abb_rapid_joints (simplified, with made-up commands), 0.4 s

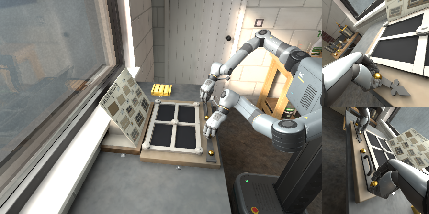R joints 83 88 -101 119 98 -25 -9, 548 -229 41, 1 2 -100, 65 76 2, 16, tips 17 30 124, 25 61 124, 6 64 125, -14 43 57. L joints 70 45 -83 112 50 -104 135, 551 101 29, 0 0 -100, -60 -80 0, 19, tips 17 -28 124, 25 -64 125, 6 -63 124, -13 -40 67. Torso joints 667. Base. Camera 704 862 718, 12 -81 -57, -99 -13 -1
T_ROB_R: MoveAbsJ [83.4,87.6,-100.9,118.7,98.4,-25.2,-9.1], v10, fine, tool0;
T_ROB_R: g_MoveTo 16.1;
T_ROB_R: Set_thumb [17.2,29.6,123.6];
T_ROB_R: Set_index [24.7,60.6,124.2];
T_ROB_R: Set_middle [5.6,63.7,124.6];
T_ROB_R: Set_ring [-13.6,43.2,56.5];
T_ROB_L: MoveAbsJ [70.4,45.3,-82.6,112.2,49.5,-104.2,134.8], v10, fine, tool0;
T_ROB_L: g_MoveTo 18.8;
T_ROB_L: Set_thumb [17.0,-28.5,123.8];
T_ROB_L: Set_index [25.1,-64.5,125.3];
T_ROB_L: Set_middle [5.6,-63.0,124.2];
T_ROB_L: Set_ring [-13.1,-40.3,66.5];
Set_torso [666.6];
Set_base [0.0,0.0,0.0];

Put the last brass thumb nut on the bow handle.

T_ROB_R: MoveAbsJ [83.4,87.5,-101.0,118.6,98.4,-25.2,-9.1], v10, fine, tool0;
T_ROB_R: g_MoveTo 1.5;
T_ROB_R: Set_thumb [17.0,37.8,121.4];
T_ROB_R: Set_index [24.8,58.6,123.4];
T_ROB_R: Set_middle [5.6,56.8,122.6];
T_ROB_R: Set_ring [-13.5,43.3,56.5];
T_ROB_L: MoveAbsJ [70.6,60.2,-88.7,122.7,36.0,-74.9,101.9], v150, fine, tool0;
T_ROB_L: g_MoveTo 0.9;
T_ROB_L: Set_thumb [20.0,-55.2,113.3];
T_ROB_L: Set_index [24.1,-48.6,119.8];
T_ROB_L: Set_middle [5.6,-52.0,119.4];
T_ROB_L: Set_ring [-13.2,-40.4,61.1];
